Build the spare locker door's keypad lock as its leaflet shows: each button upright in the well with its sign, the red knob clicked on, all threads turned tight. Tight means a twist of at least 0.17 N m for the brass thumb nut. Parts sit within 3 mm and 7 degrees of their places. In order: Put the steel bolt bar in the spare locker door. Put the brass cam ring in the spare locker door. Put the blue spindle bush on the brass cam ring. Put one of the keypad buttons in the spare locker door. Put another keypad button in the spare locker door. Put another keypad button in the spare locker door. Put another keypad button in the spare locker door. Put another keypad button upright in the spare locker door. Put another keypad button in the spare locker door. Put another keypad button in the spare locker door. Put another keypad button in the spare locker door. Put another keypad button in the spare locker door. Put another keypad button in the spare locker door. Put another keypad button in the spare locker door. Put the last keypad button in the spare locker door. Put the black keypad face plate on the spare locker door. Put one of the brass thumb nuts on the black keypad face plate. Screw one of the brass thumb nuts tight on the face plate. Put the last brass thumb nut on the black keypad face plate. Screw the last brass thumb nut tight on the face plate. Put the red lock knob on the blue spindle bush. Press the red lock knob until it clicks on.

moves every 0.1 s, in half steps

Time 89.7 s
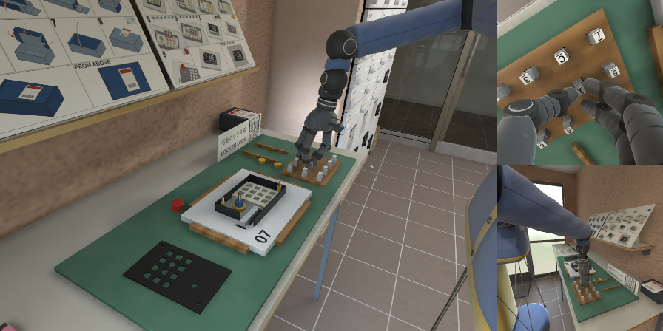C529 R557622491487599498412488454004t500486677i515513680m485511678e667503518

Rt500502499i500497499m500499500
Rt500504498i500495498m500499499
hold
hold
hold
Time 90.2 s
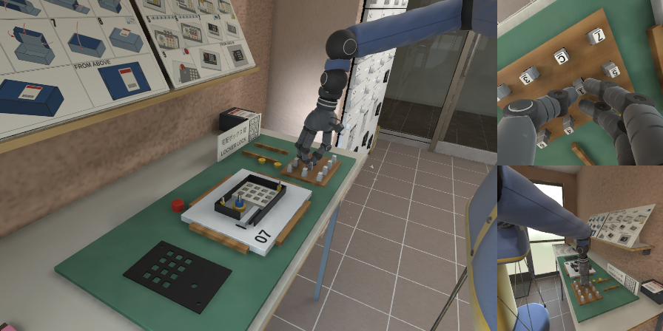C529 R557622491487599498412488454002t500486677i515513679m485509677e667503518

R500482498e502490499
R497466495e502486499
R482446481
R463438465
R441446445
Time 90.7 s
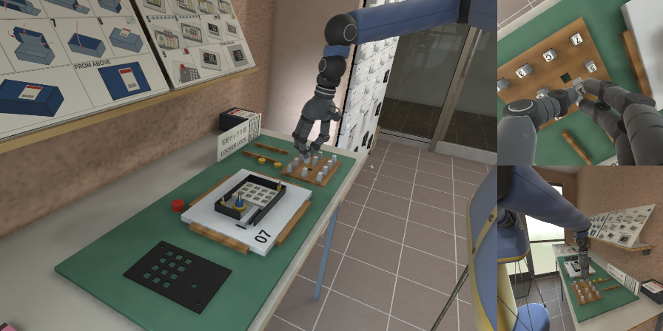C529 R551610486487599498412488454002t500486677i515513679m485509677e663499519

R426464431500502500500e405468510
R416480422498502500500e387466508
R413488418e380470504
R411492415498502501500e375476497
R413496418e381484492
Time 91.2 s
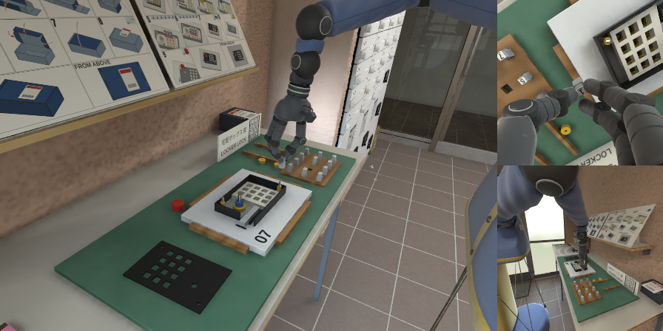C529 R527607465487599497411487456002t500486677i515513679m485509677e630490520

R416496422e388488488
R423496428498502501500e399492484
R437496438e419496485
R450498451e439500488
R457500457e446502487
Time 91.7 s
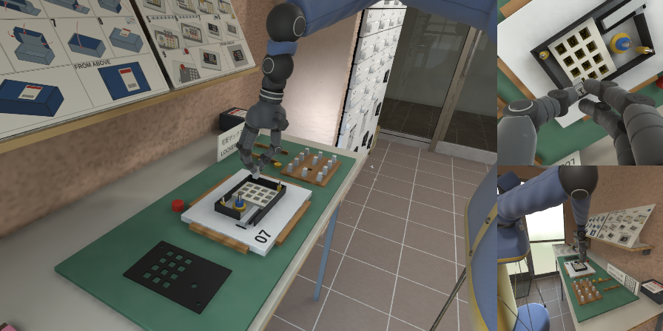C529 R509607449487599497411487457002t500486677i515513679m485509677e601486515

R458504459500500502500e446506485
R462508462e452508486
R467512467e458514488
R480516479e477514494
R494518490e494514501
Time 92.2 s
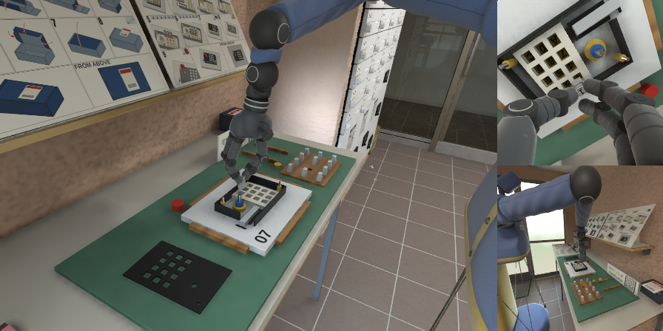C529 R500611441486599496411486457002t500486677i515513679m485509677e588488511

R501508496
hold
hold
hold
R499500496
R499502494
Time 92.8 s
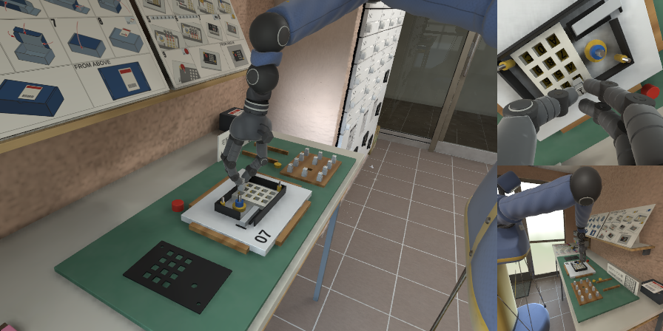C529 R500612441486599496411486457002t500486677i515513679m485509677e587489511

R501502494
R501502496
R501502496
R500502498
R500506498
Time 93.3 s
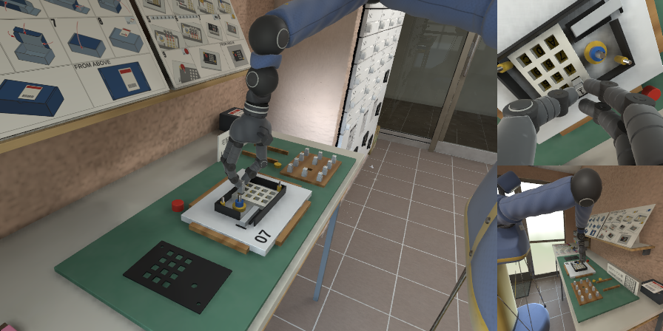C529 R500613440486599496411486457002t500486677i515513679m485509677e587489511

R502510499
R503514497
R501514496
R501508496
hold
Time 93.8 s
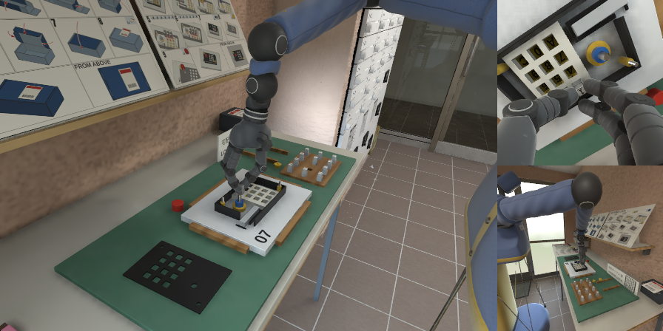C529 R500617440486599496411486457002t500486677i515513679m485508677e586492511

hold
Rt500502500i500497499
Rt500499500i500499500
Rt500498500i500502500m500501500
Rt500497500i500503500m500503500
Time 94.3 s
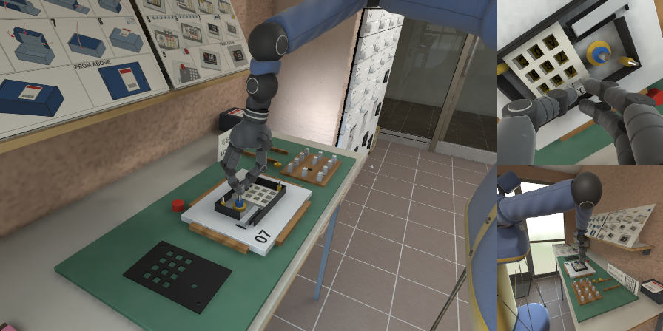C529 R501617440486599496411486457005t500485677i515514679m485509677e586492511

Rt500496500i500504500m500505500
hold
Rt500499500m500505501
hold
Rm500503501
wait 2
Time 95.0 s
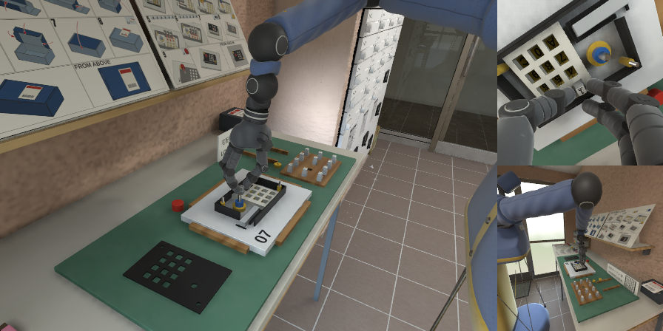C529 R501617440486599496411486457012t500482677i515518679m485514677e586492511

R502484500
R507470506t500498500i500503500m500505501
R522466522i500502499m500504501e540482512
R539470542i500501499e567486520
R555480562e589498525
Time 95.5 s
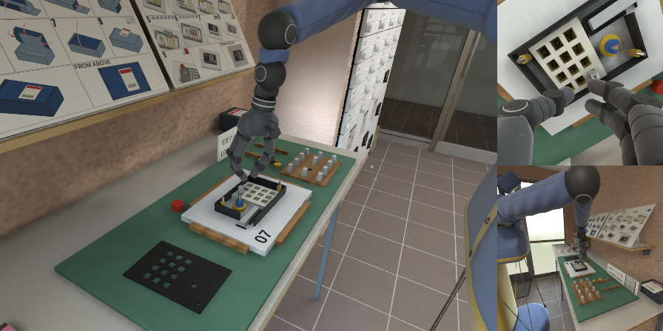C529 R507610447486599496411486457016t500480677i515519679m485518678e595488514

R567490573i500499499e605504527
R573494583502498499500
R578496588
R578498588502498499500
R574498586502498499500e615514509
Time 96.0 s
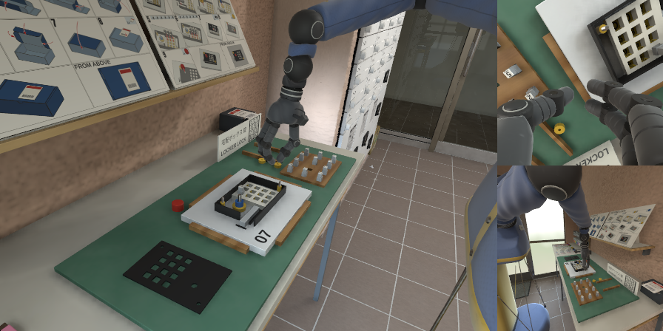C529 R527610472486599497412486455016t500480677i515518678m485518678e627491520

R565500573502498499500
R554504560
R542516547502500499500
R531526534
R516526518502500499500
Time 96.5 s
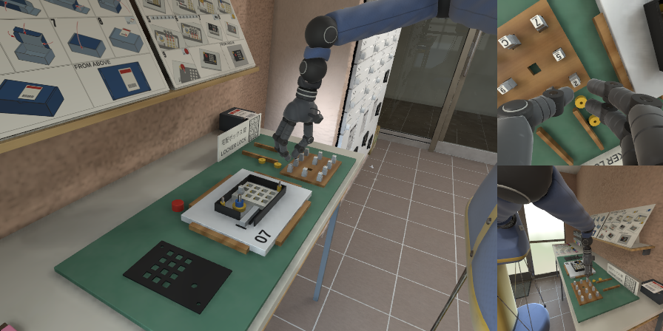C529 R539614486487599498412487454016t500480677i515518678m485518678e647496521

R507520504
R501510496
hold
hold
hold
R500508498t500503499i500499500m500499500
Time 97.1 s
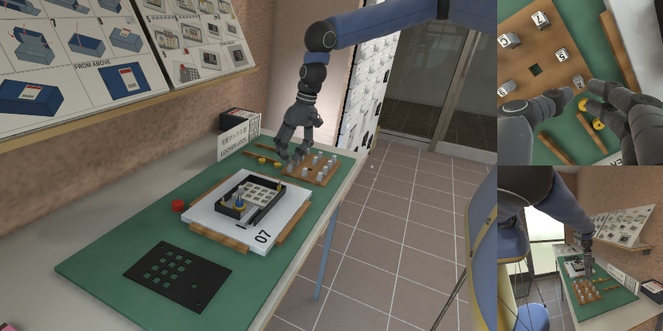C529 R540617486487599498412488454016t500480677i515518678m485518678e647497521

R500518498t500504498m500498499e498504501
R501520496t500502499m500499500
R501516496i500499500m500499500
Rt500499501
R500498498
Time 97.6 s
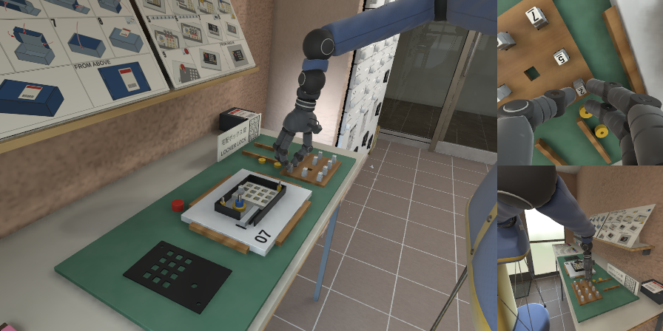C529 R540622486488599498412488454012t500482676i515517678m485517678e645498521

Rt500503500i500497500m500496500
Rt500505500i500496500m500495500
Rt500505500i500496500m500495500
Rt500504500i500496500m500495500
Rt500499500i500501500m500495500
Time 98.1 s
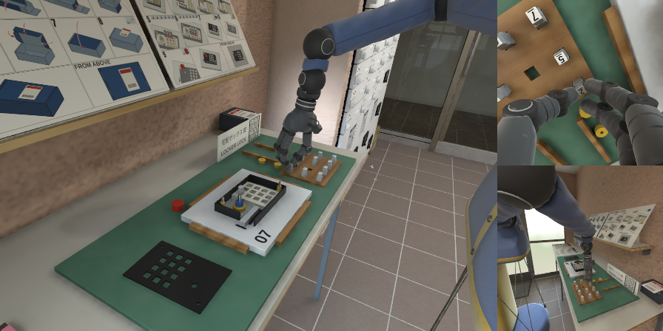C529 R540622486487599498412488454004t500486677i515514678m485512678e646498521

Rm500495500
R500498498t500504499i500497499m500499499
hold
Rt500504499
Ri500496499
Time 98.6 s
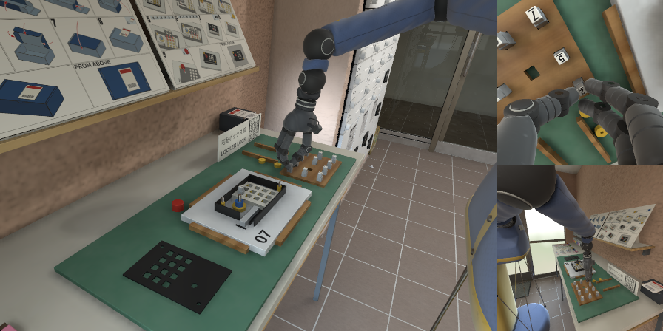C529 R539622486487599498412488454002t500487677i515515678m485509677e646498521

hold
hold
R500482498
R498468493
R483458477
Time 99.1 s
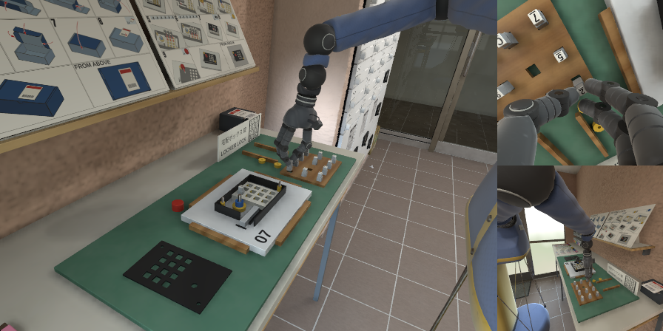C529 R539617485487599498412488454002t500487677i515515678m485509677e646498521

R467456459e463476501
R450464441498502500500e436476499
R437474427e418478499
R427480417e399480494
R422482412498502501500e394482489
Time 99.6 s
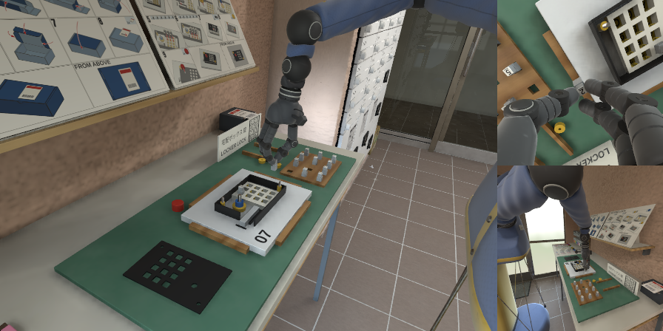C529 R522610467487599497411487455002t500487677i515515678m485509677e625491520

R426484413e395484483
R435484421498502501500e408488482
R445488436e428494485
R457494449e442500486
R465502457500502502500e451506488
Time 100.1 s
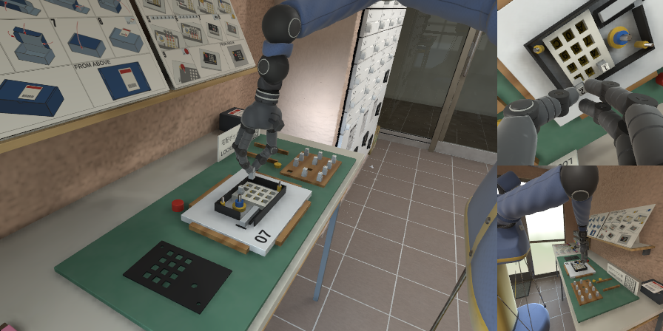C529 R507608450486599496411486457002t500487677i515515678m485509677e600487515

R472512462e459510490
R483516477
R496516491
R502508499
R502502499
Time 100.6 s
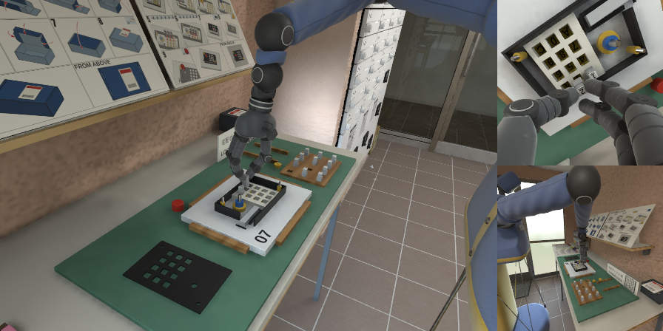C529 R503612446486599496411486457002t500487677i515515678m485509677e593489513

hold
hold
R501498496
R501500494
R501500494
R501500496
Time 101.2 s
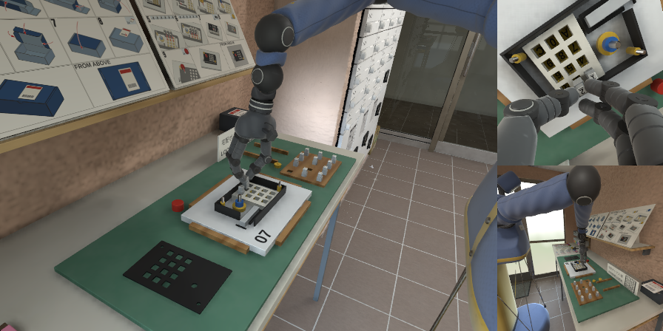C529 R503612446486599496411486457002t500487677i515515678m485509677e593489513

R501502496
R500502498
R500504498
R500504498
R501502496
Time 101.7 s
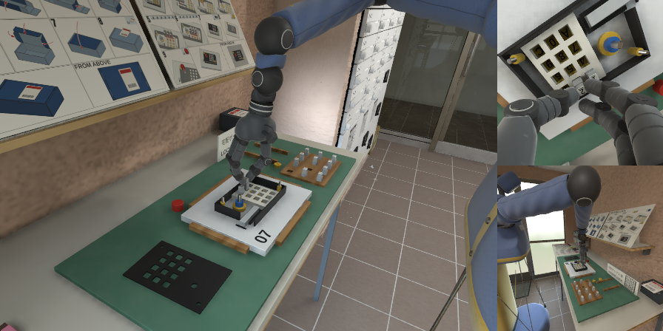C529 R503614446486599496411486457002t500487677i515515678m485509677e593490513

hold
hold
hold
R500498498
Rt500502499i500497499
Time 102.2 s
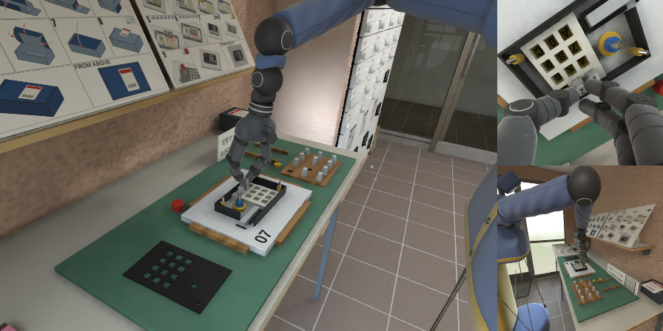C529 R503614446486599496411486457002t500487677i515515678m485509677e593490513

Rt500501500i500499500
Rt500499500i500501500m500501500
Rt500497500i500503500m500503500
Rt500496500i500504500m500504500
Rm500504500
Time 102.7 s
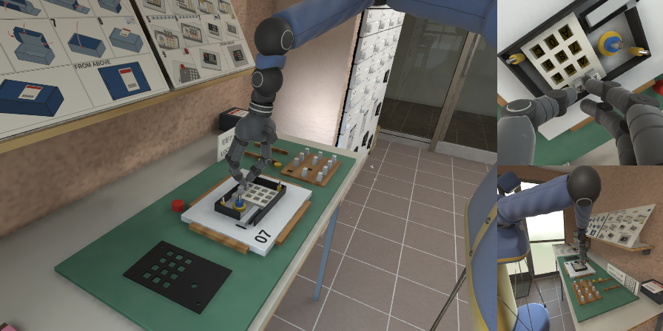C529 R504614446486599496411486457008t500484677i515517678m485512677e593490513

Ri500504500
hold
Ri500504501
hold
hold
Ri500504501
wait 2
R501488496
R502474499t500498500i500506502m500502500
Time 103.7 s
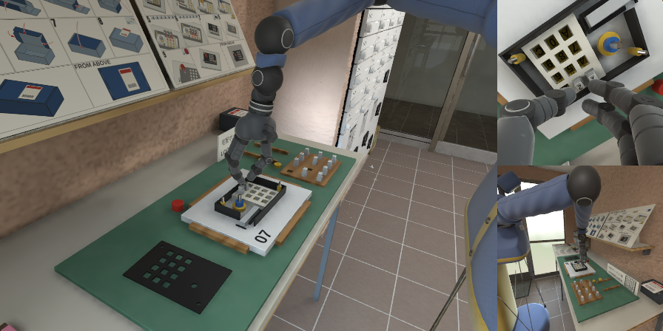C529 R504613446486599496411486457012t500483677i515521678m485514677e593490513

R520462511t500497500i500502501m500504501
R541458526i500498500e562480515
R564466542500498500500i500496499m500503501e589488521
R582482554m500502500e609504524
R592494563e626516524
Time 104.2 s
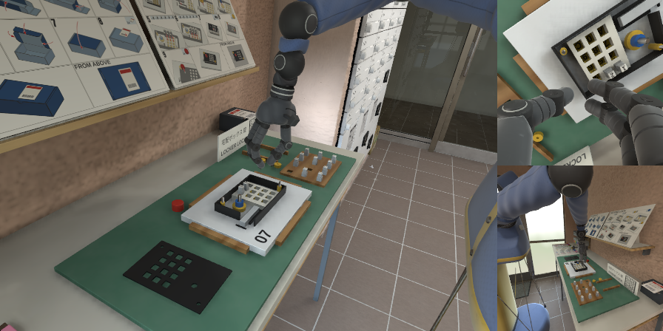C529 R519605457485599496411485457017t500480677i515520678m485518678e612487518

R595496566502498499500e631520519
R597496568e635524512
R597496566e635528503
R599496567e639532496
R599498567503498497500e638534492
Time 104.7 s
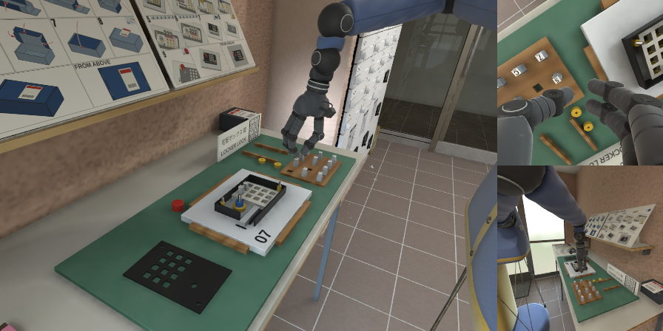C529 R546605476486599497412486455017t500480677i515519678m485518678e650493520

R599498569e638538483
R597498568
R590506563
R581516556502498499500
R560532541
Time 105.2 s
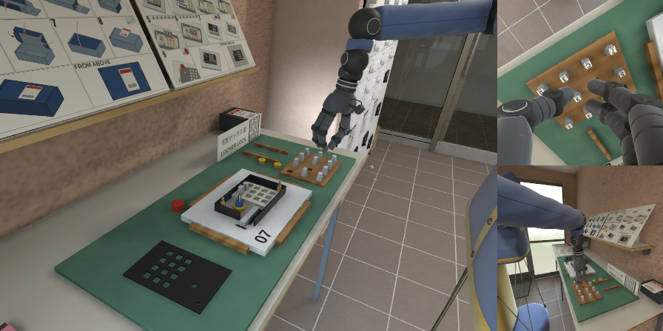C529 R571608493486599497412487454017t500480677i515519678m485518678e684506513

R534544522
R512540509
R504528501
R500512498
hold
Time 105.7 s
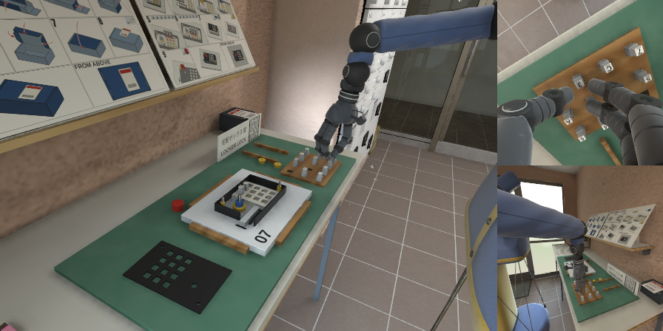C529 R574617496487599498412488454017t500480677i515519678m485518678e688509512

hold
hold
R501508496t500502500i500498500m500499500
R501520496t500503499i500498499
R500522498t500504499i500497499m500498500
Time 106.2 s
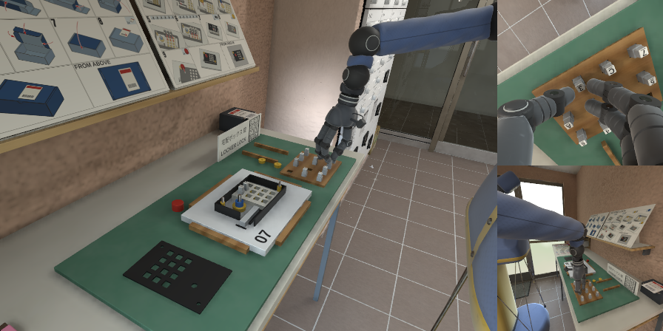C529 R574620496487599498412488454014t500482676i515518678m485518678e688509512

R500516498t500501500i500499500m500499500
R501508496t500499500
hold
Rt500499500
Rt500504500i500496500m500496500
Ri500495500
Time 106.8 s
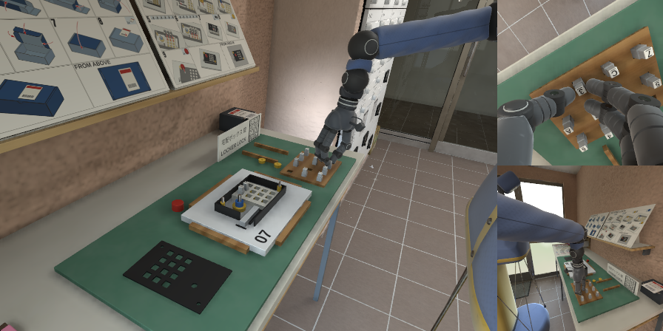C529 R574622495487599498412488454012t500482676i515517678m485516678e687509512

Rt500505500i500495500m500496500
Rt500505500i500495500m500495500
Rt500499500i500500499
Ri500500499m500495500
R500498498t500502499i500497499m500500499
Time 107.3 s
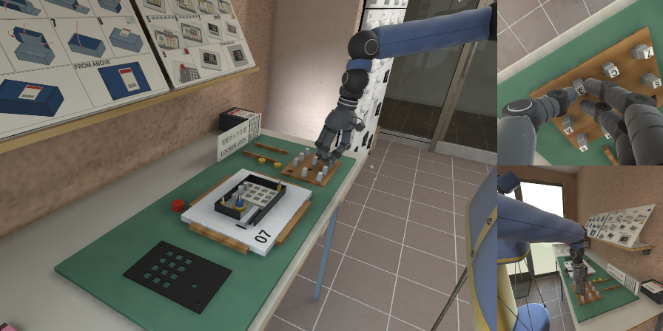C529 R574622496487599498412488454005t500485677i515514678m485510678e687509512

Rt500506498i500495499m500499499
hold
Rt500504499
hold
hold
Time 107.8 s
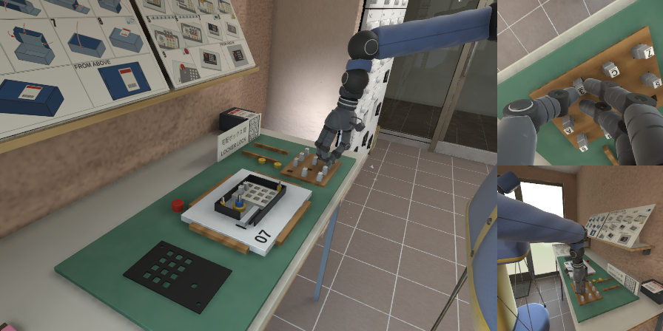C529 R574622496487599498412488454002t500487677i515514679m485509677e687509512

R500482498t500503499
R497466495
R483448486e487484503
R461438472500502500500e464470512
R436452456
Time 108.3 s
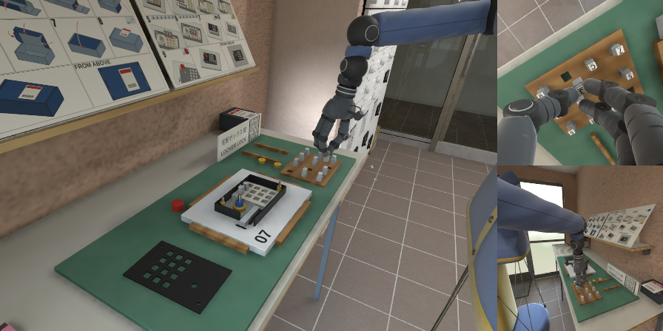C529 R568611492487599498412487455002t500487677i515514679m485509677e684506513

R417472443
R407486435498500500500
R403490432e376460522
R401492431498502501500e371462515
R401492431e373470509
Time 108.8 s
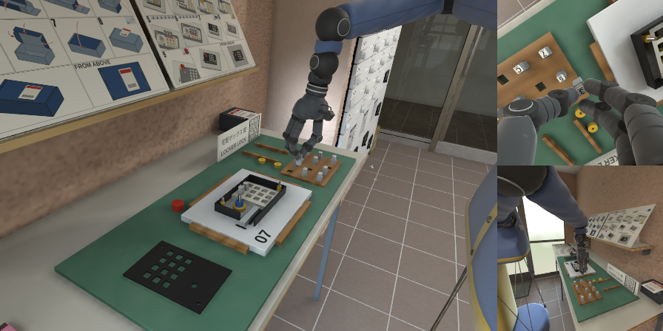C529 R541608475487599497411487456002t500487677i515514679m485509677e649493520

R401492431e372476500
R401492431498502501500e378480496
R407492435e389486492
R415492441e402490489
R432498449499500504500e419496485
